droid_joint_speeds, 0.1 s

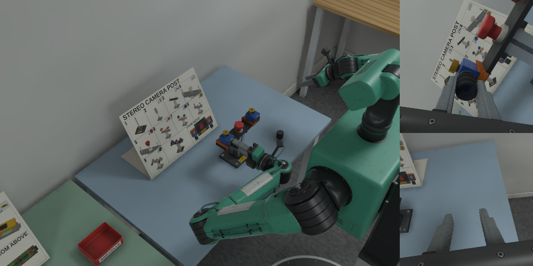R joints 75 102 -92 134 43 -37 -129, 477 -452 257, 74 7 -67, 8 -100 -1, 40. L joints 46 15 -98 109 -47 -99 -162, 518 -37 174, 100 0 0, 0 -27 -96, 29. Torso joints 718. Base. Camera -154 943 1444, 46 -53 -71, -75 -66 0

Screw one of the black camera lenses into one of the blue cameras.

[0.00, 0.00, 0.00, 0.00, 0.00, 0.00, 0.00, 0.64, 0.00, 0.00, 0.00, 0.00, 0.00, 0.00, 0.00, 0.64, 0.000, 0.000, 0.000, 0.00]
